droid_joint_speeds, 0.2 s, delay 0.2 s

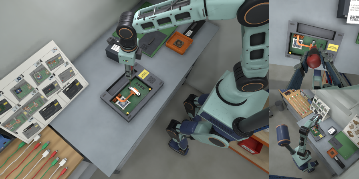R joints -32 22 -4 95 1 63 4, 462 238 191, 0 -1 -100, 41 -91 1, 31. Torso joints 355. Base. Camera 177 574 884, 27 -36 -89, -79 -61 0

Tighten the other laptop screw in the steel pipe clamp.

[0.32, 0.01, 0.41, 0.00, -0.19, 0.00, -2.02, 1.00, 0.000, 0.000, 0.000, 0.00]
